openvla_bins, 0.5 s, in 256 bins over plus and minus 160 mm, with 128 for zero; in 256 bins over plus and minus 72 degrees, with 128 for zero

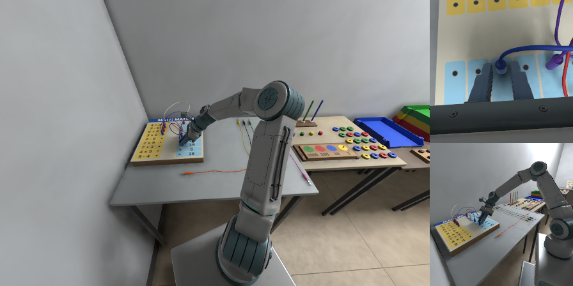R -177 -5 771, -67 58 47, -7 -68 73, 23. Base. Head -23 43. Camera 588, 0 -73 -68

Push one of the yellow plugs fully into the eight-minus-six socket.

171 90 98 119 139 122 52 128 128 128 128 128
